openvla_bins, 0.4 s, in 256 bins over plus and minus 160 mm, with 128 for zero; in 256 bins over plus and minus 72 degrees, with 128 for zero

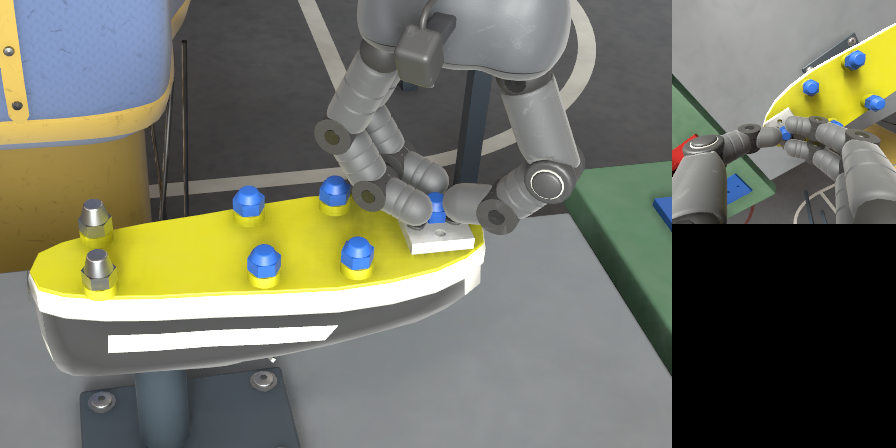R 61 -8 653, -4 79 61, -90 -29 32, 2, tips 0 -14 158, 15 10 160, -15 12 160. Camera 568, 4 -79 -61

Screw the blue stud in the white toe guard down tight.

127 129 126 125 189 175 0 128 128 128 128 128 128 128 128 128
